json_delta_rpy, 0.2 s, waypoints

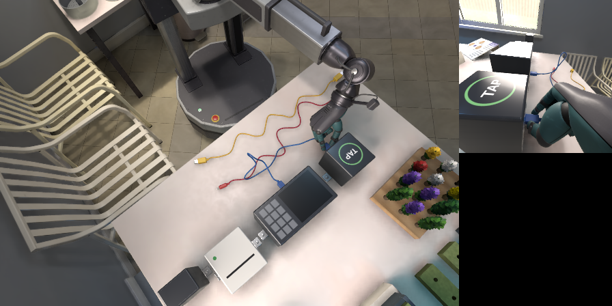R 783 14 48, 50 -7 -86, -15 -99 -1, 0, tips 14 36 121, 16 62 122, 7 32 70, -8 29 64, -17 31 56. Base. Camera 954 -325 906, -34 8 -94, 49 87 -10

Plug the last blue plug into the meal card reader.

{"arm": {"position": {"x": -0.2, "y": -1.5, "z": -0.9}, "rotation": {"roll": -0.1, "pitch": 0.0, "yaw": 2.7}, "thumb": {"thumb_x": 9.0, "thumb_y": 26.4, "thumb_z": -13.7}, "index": {"index_x": 5.9, "index_y": -31.1, "index_z": -13.0}, "middle": {"middle_x": 0.0, "middle_y": -0.1, "middle_z": 0.6}, "ring": {"ring_x": -0.3, "ring_y": 0.2, "ring_z": -1.2}, "little": {"little_x": 0.7, "little_y": 0.0, "little_z": 0.4}}, "base": {"forward": 0.0, "left": 0.1, "turn_left": 0.0}}
